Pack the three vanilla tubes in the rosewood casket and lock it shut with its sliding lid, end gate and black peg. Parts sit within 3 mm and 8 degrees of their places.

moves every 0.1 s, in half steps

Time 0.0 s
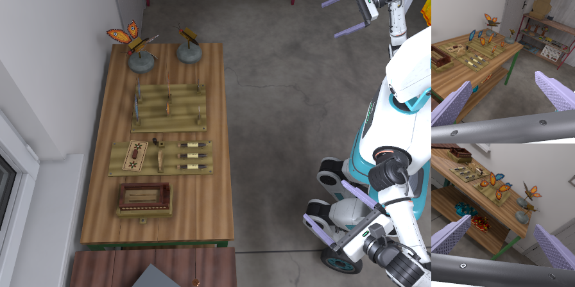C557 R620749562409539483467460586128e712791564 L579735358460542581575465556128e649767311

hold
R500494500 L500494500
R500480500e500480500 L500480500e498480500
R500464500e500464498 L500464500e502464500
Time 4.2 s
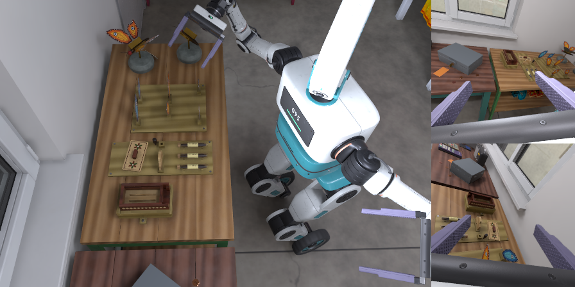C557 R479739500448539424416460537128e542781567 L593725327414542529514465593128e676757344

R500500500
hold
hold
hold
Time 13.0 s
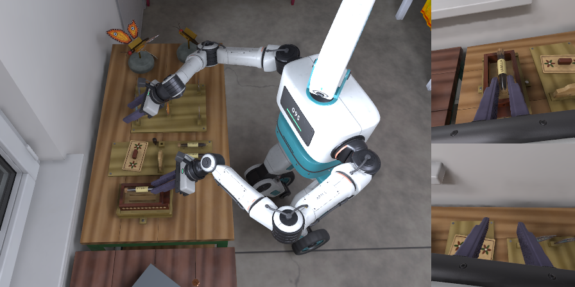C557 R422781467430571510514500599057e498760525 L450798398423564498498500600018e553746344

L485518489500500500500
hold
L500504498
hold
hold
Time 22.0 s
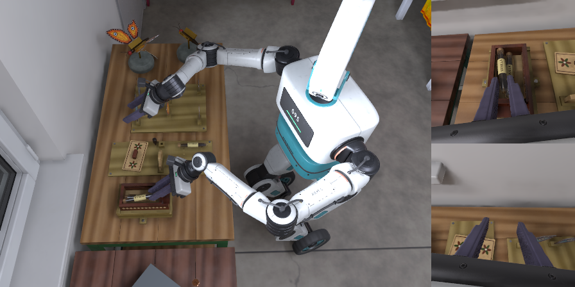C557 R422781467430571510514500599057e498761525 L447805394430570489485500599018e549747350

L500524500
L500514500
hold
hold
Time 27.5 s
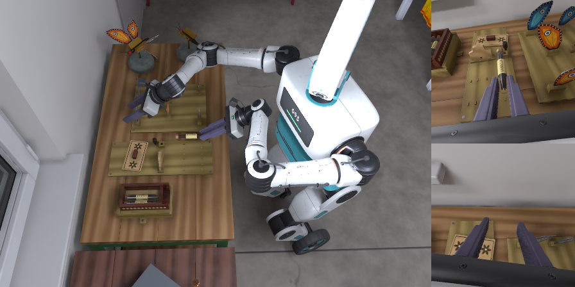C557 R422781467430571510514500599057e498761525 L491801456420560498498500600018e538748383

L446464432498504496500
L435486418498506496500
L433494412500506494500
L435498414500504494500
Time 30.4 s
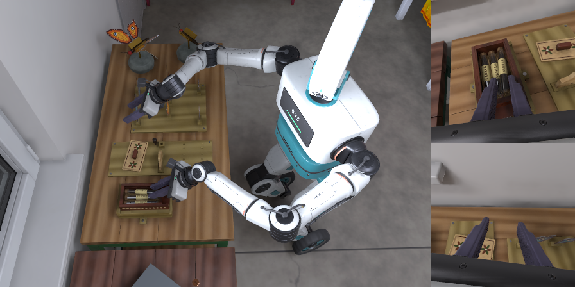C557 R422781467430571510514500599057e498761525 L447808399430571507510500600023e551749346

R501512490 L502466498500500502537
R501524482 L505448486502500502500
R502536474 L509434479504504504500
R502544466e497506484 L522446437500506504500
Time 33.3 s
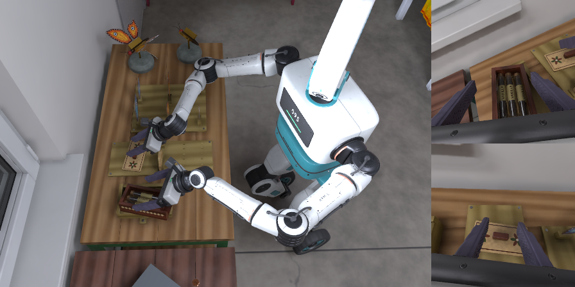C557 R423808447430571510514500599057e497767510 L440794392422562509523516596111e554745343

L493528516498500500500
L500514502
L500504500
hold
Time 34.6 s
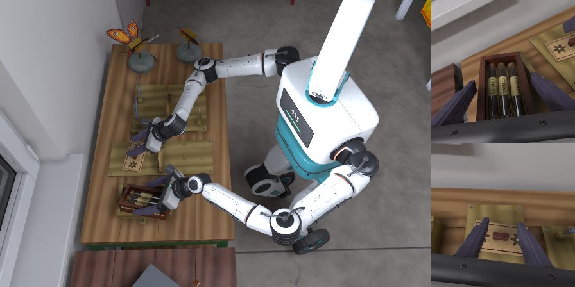C557 R423808447430571510514500599057e497768510 L439808392422562508523517596111e552752345

hold
L500500500
hold
hold
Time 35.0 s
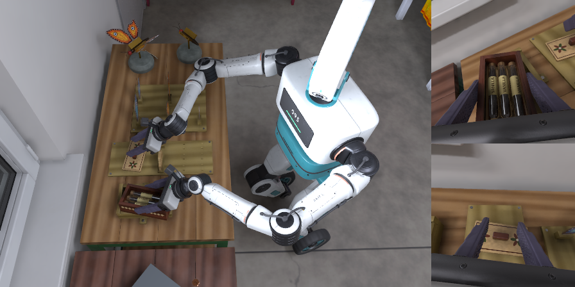C557 R423808447430571510514500599057e497768510 L439808392422562508523517596091e552752345

L500498500
L500486500
L500474500500500500494
L498470504502494502500
L497476508504488502500
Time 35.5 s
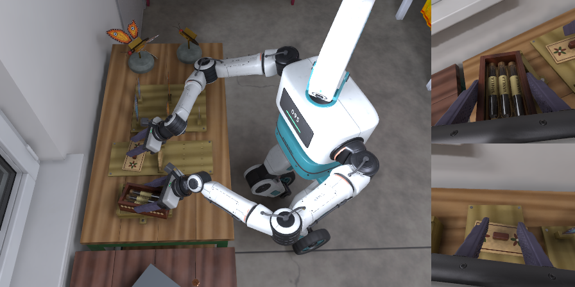C557 R423808447430571510514500599057e497768510 L439805392422562507521516596091e552750345

L495488514508480504500
L493498516510476507500
L495506516510476505500
L495506512508478504500
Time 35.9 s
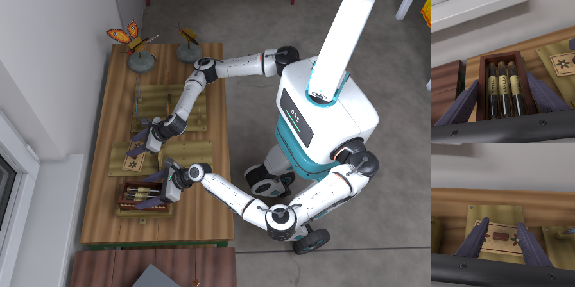C557 R423808447430571510514500599057e497768510 L437804395420559498505510599091e549753350

L498510506504486502500
L500514504
L500508500
hold
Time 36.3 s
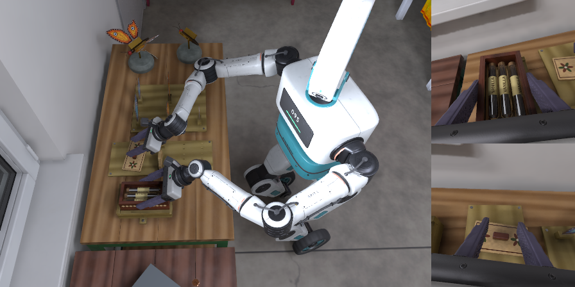C557 R423808447430571510514500599057e497768510 L437807396419559494498509600091e548756352

hold
L498502502502498500500
L496504504504498500500
L496506504506500500500
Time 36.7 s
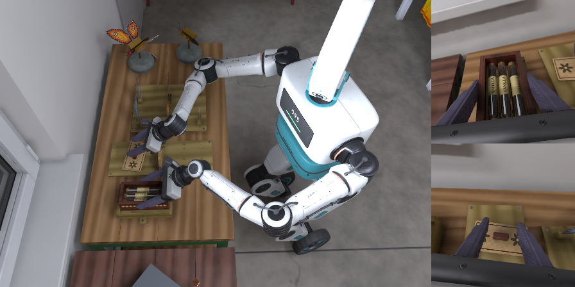C557 R423808447430571510514500599057e497768510 L436808396419559494498507600091e548756353

L496508500508500501500
L498510498508500501500
L500510498506500500500
L500508498504500500500
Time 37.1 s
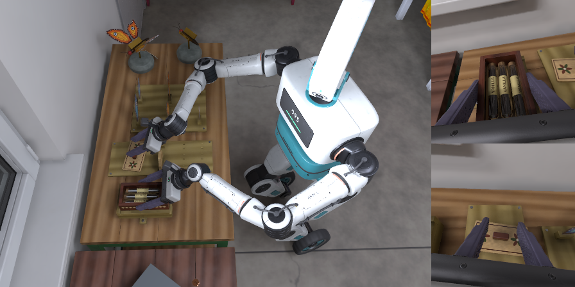C557 R423808447430571510514500599057e497768510 L436810396420559497498502600091e549758352

L500508498504500500500
hold
hold
hold
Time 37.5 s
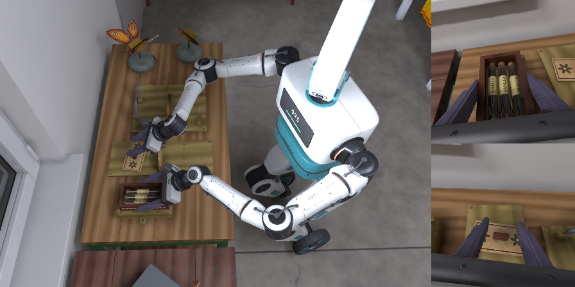C557 R423808447430571510514500599057e497768510 L436811396419559498498500600091e549759351

L500502500500500500514
hold
hold
hold
hold
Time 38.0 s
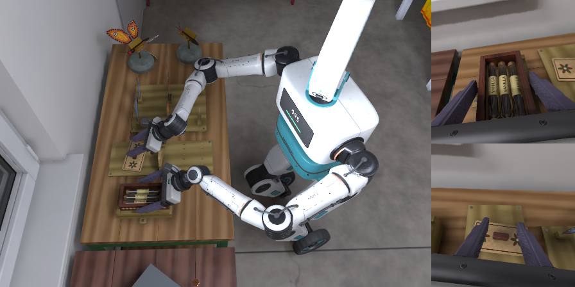C557 R423808447430571510514500599057e497768510 L436811396419559498498500600105e549759351

hold
L500492500
L500478500e498482500
L500460500e498472498
L502444502e498466496
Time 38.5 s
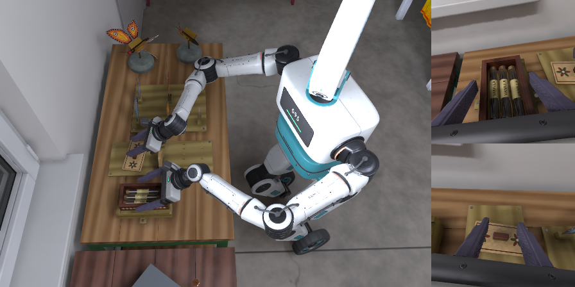C557 R423808447430571510514500599057e497767510 L436806396419559498498500600105e549756351

L507450508500500494500
L515470519501500488500
L516490525501500486460
L515498523499500488460
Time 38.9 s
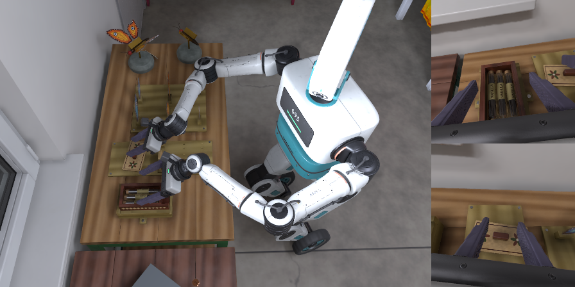C557 R423808447430571510514500599057e497767510 L438799399423564498498500600105e548750352

L509502515499500492460
hold
L500500500
hold
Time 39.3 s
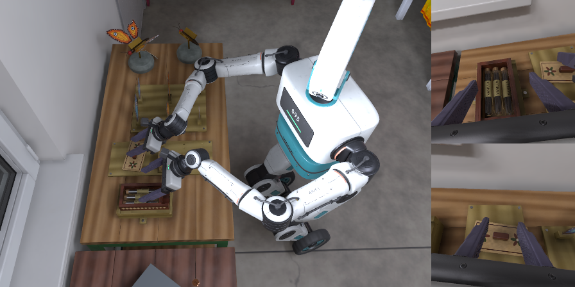C557 R423808447430571510514500599057e497767510 L440799401426567498498500600105e547749354

hold
L500500500500500500460
L500500500500500500460
L500500500500500500460
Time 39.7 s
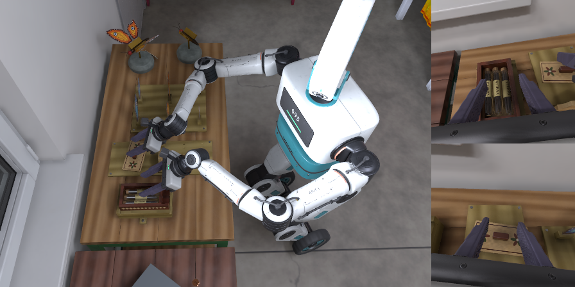C557 R423808447430571510514500599057e497767510 L440799401426567498498500600065e547749354

L500500500500500500460
L500500500500500500460
L500500500500500500461
hold
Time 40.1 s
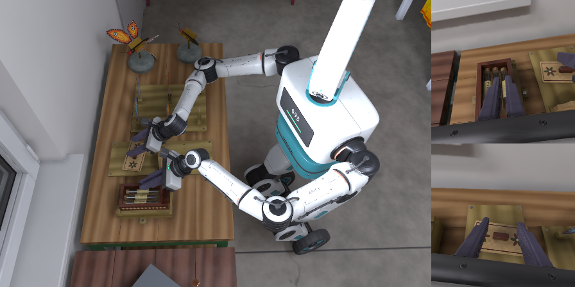C557 R423808447430571510514500599057e497767510 L440799401426567498498500600000e547749354

hold
hold
L500502500
L500514500
L500530500
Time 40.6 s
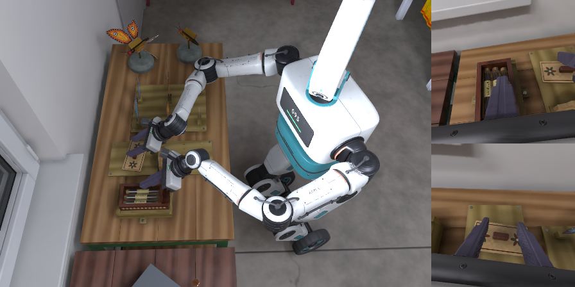C557 R423808447430571510514500599057e497767510 L440800401426567498498500600000e547750354

L500536500
L500534500
L500524500
L500516500502500500500
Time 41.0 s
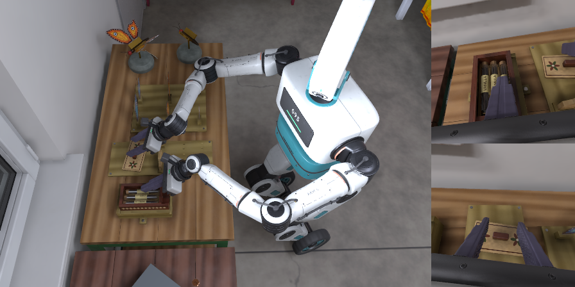C557 R423808447430571510514500599057e497767510 L440807401426567498498500600000e547754354

L500510500
L500506500
L500506500
hold
hold
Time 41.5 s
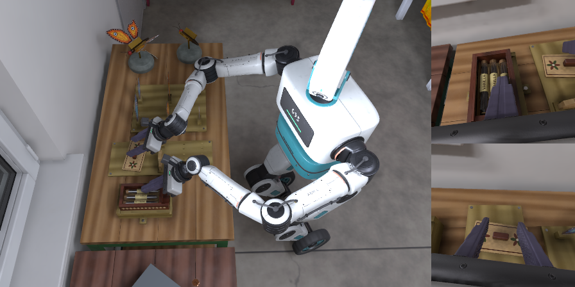C557 R423808447430571510514500599057e497767510 L440808401425567499498500600000e547755354

L498506500
hold
L496506500
L496506500
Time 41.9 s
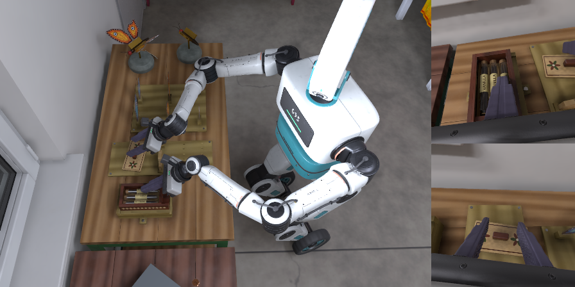C557 R423808447430571510514500599057e497767510 L439808401425567499498500600000e547755354

hold
hold
L500494498
L501484492
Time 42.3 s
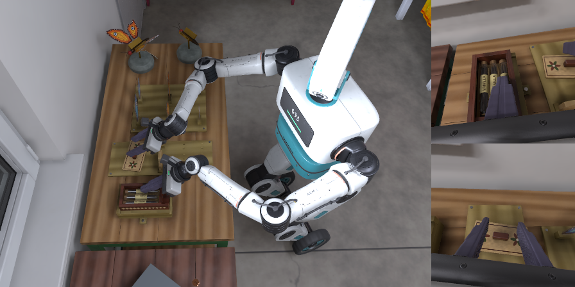C557 R423808447430571510514500599057e497767510 L439808401426567499498500600000e547755354

L500480472
L501490456
L501502454
L500508466e509494483
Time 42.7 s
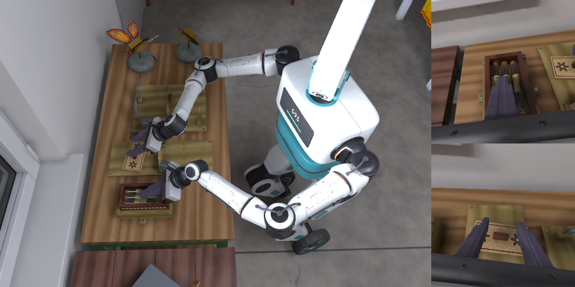C557 R423808447430571510514500599057e497767510 L439806393426567499498500600000e549754350

L499512480e507500490
L501512492e502508498
L500512498e502506500
L500510500
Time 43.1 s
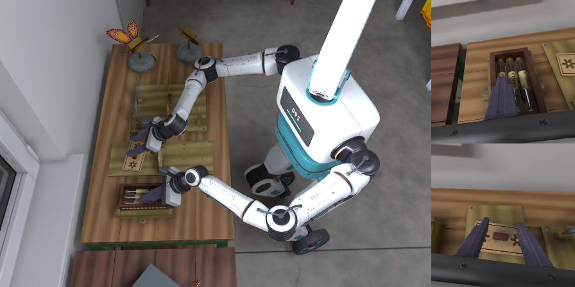C557 R423808447430571510514500599057e497767510 L439808391426567499498500600000e550754349

hold
hold
L502506500
L504506500
L506506500
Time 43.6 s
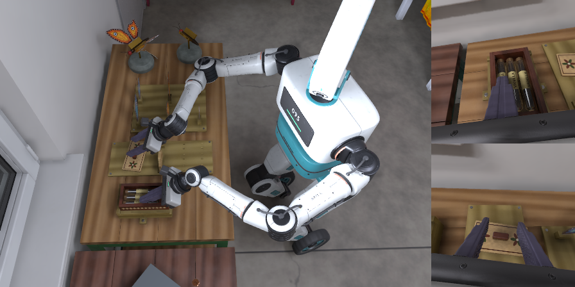C557 R423808447430571510514500599057e497767510 L439808391425566499498500600000e550754348

L506506500
hold
hold
hold
L502488502
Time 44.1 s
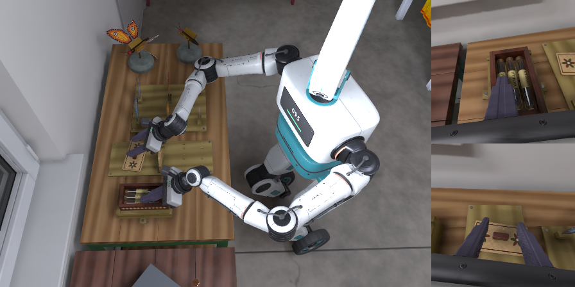C557 R423808447430571510514500599057e497767510 L440808391425566499498500600000e551754348

L502468502
L502438502
L506424498500502500500
L518438473500506502500
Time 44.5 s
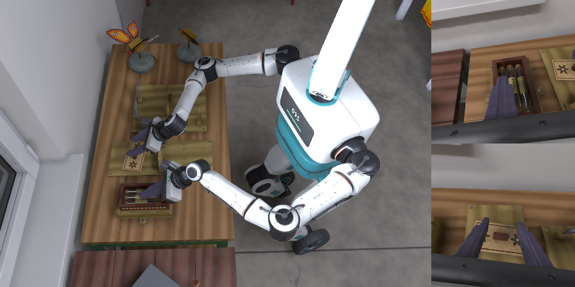C557 R423808447430571510514500599057e497767510 L441797391426567499498500600000e551749347

L532462442500510504500
Re498500500 L541476418500514506500e569490422
L548480411502516506540e583494419
Re500498502 L550484407502518506540e591498426
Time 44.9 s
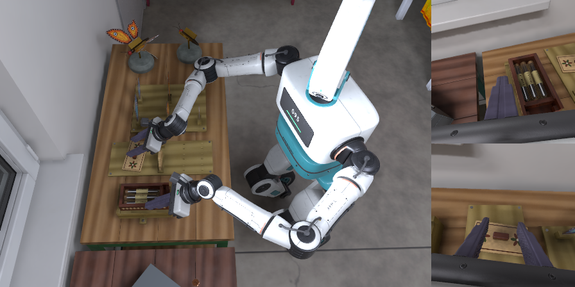C557 R423808447430571510514500599057e497767510 L449790375423564506508500600000e565746332

L550484407502518506540
L545486415502516506540
L539486426500512506537
L527492448500510504500
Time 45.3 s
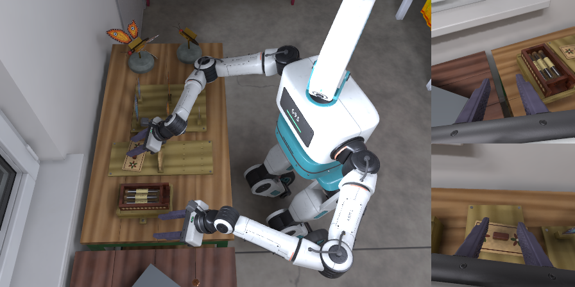C557 R423808447430571510514500599057e497767510 L459787357421560515519500598061e583747320

L516494469500506502500
L507498486
L502500496
hold
L500502500500500500500
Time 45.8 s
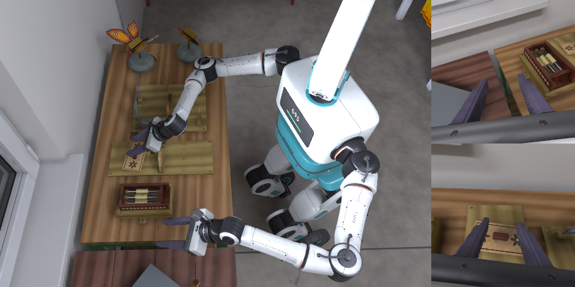C557 R423808447430571510514500599057e497767510 L461786353421559518522500598060e587747319

R500502500
R500516500 L500500500
R500530500
R500542500
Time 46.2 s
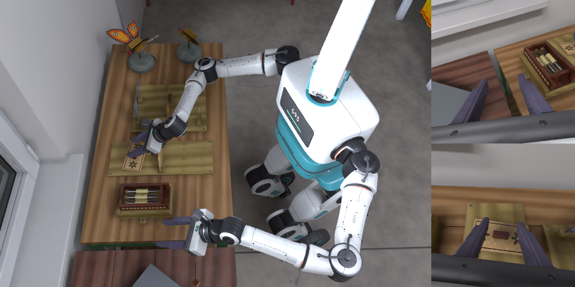C557 R423812447430571510514500599057e497768510 L461786353421559518522500598060e587748319

R500546500
R500540500
R500528500500500500460
R500514500500500500460
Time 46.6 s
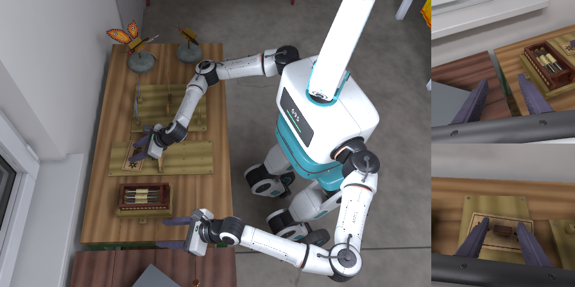C557 R423820447430571510514500599057e498772510 L461786352421559518522500598060e587748319

R500504500498500500460
hold
R500500500500500500460
R500500500500500500490
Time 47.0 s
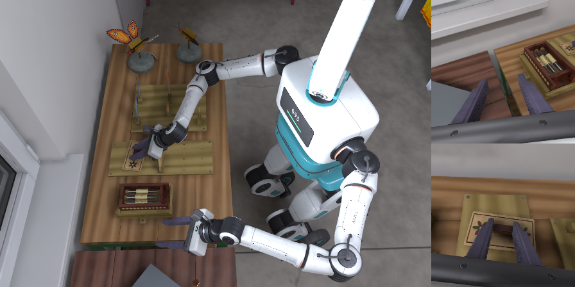C557 R423820447430571510514500599037e498772510 L461786353421559518522500598060e587748319

R500496500500500500490
R500484500500500500490
R500464500
R500434500
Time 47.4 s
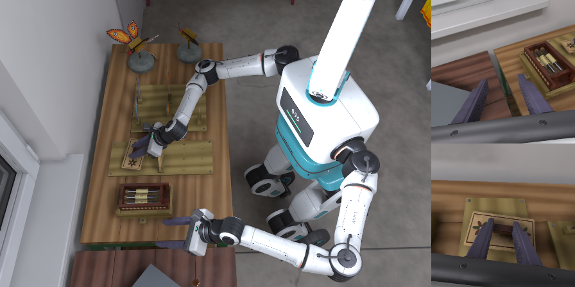C557 R423815447430571510514500599037e498771511 L461786353421559518522500598060e587748319

R502410498500498500500
R511406489500490500500
R523420479502480500500
R540450466502466500500
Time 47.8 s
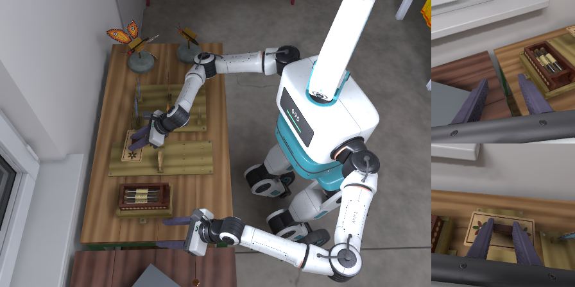C557 R427797444429571502503500600037e496763512 L461786353421559518522500598060e587748319

R555478453500456500500
R561494448500450500500
R564500444500446500500
R564502444500446498500
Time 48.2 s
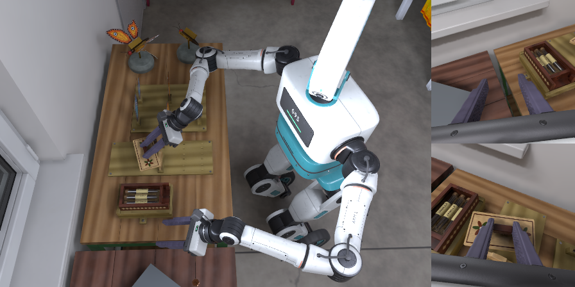C557 R440795432433570476465500594037e497763520 L461786353421559518522500598060e587748319

R564502444500446498500
R564500444498446500500
R564500444498448500500
R564500444500448500500
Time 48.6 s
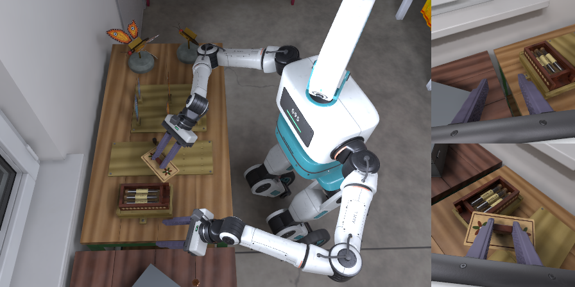C557 R454795420448570451431500573037e499764525 L461786353421559518522500598060e587748319

R564500444500446500500
R564498444500446498500
R562498446500446498500
R564498444500446500500
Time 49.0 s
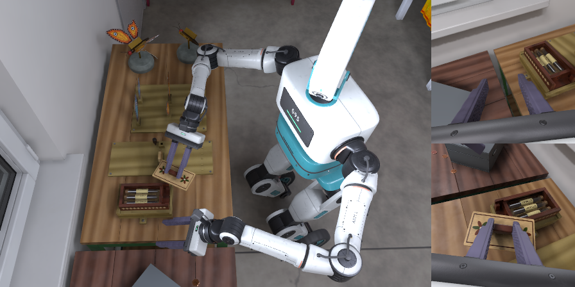C557 R468795408472571435408500540037e499764525 L461786352421559518522500598060e587748319

R564500444500448500500
R559502448500450500500e492500469
R553506453498454500500e492502463
R538524464500466500500e498514474
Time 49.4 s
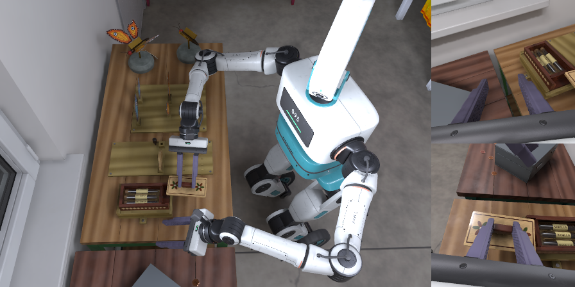C557 R480796397497571429400501505037e497764518 L461786353421559518522500598060e587748319

R521540477500478502500e501520480
R507542488500488500500
R498530498500496500500
R498516502
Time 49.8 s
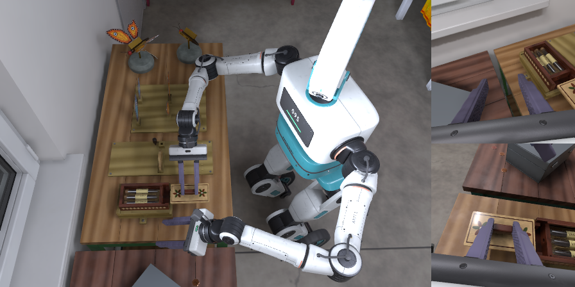C557 R482804395502571429400500497037e497768515 L461786353421559518522500598060e587748319

hold
R500500500
hold
R498500500
R492500499
R486502499
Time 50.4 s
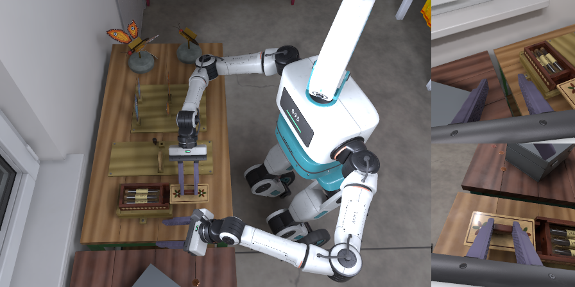C557 R481805395502571430400500498037e498769515 L461786353421559518522500598060e587748319

R480504499
R476504498
R474504500500502500500
R474502500
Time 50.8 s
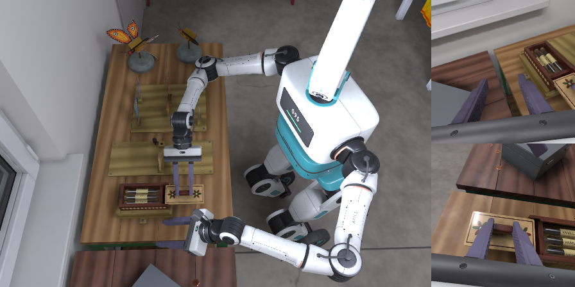C557 R476805395502571430400500498037e497769513 L461786353421559518522500598060e587748319

R470500500
R462500500
R444500498
R428500497
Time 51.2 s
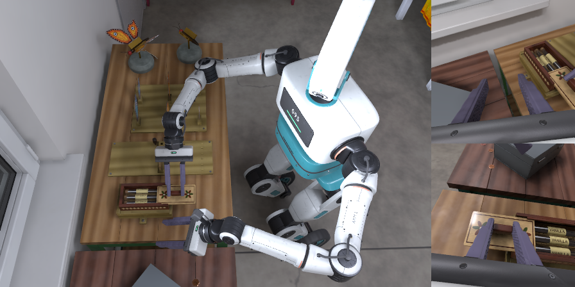C557 R469806394502571429400500498037e497768510 L461786353421559518522500598060e587748319

R420500497
R418500499
R420500499
R424500499
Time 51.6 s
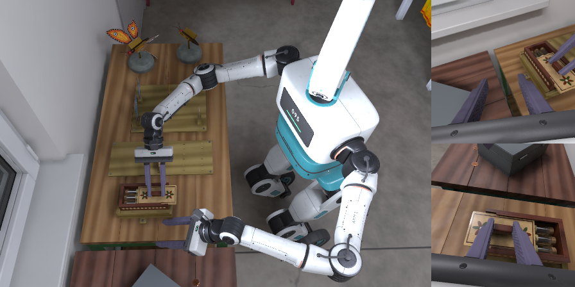C557 R450805394502571429400501498037e496766499 L461786353421559518522500598060e587748319

R440500500
R458500499
R470500500
R480500501
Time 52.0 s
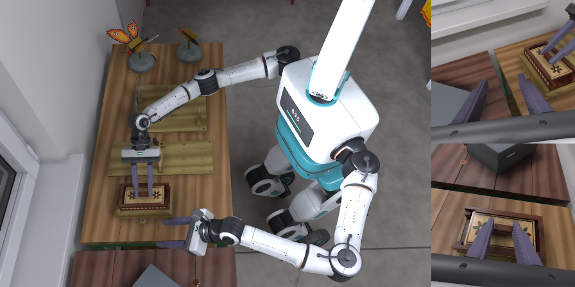C557 R440805394502571429400500498037e497762490 L461786353421559518522500598060e587748319

R490500499
hold
hold
R498500500498500500510
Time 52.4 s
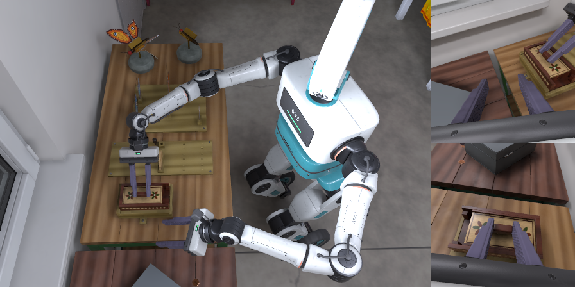C557 R439805394502571430400500498037e497762488 L461786353421559518522500598060e587748319

hold
hold
hold
R500498500
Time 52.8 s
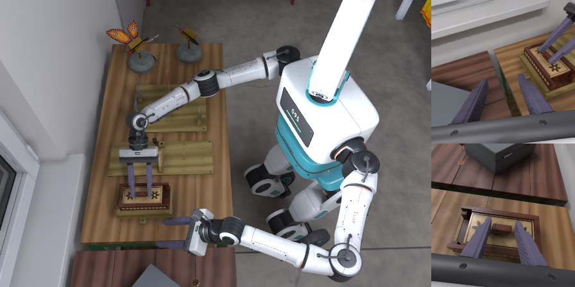C557 R439805394502570429400501498047e497762488 L461786353421559518522500598060e587748319

R500484500
R500468502
R503454510
R506452524498500500500
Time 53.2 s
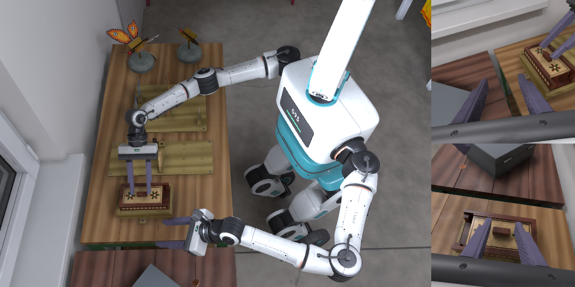C557 R439801394502570429400500498047e496759490 L461786352421559518522500598060e587748319

R515468555494500500500
R525488582490500499482
R530500598488500499500
R530502602488498499500
